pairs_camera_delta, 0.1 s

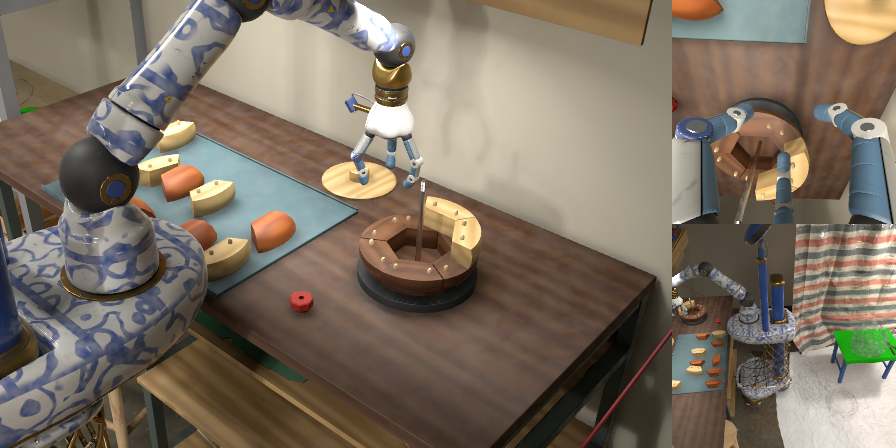R 97 -95 1569, -1 85 53, 94 -18 30, 76, tips 0 -47 147, 40 23 147, -40 23 146. Base. Camera 918, 1 -84 -54

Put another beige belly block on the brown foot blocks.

position x=-68 y=-5 z=+11 rotation rx=-0.3 ry=+16.9 rz=+11.0 grip=-1 thumb thumb_x=+0 thumb_y=+0 thumb_z=+0 index index_x=+0 index_y=+0 index_z=+0 middle middle_x=+0 middle_y=+0 middle_z=+0 | base forward=+0 left=+0 turn_left=+0.0
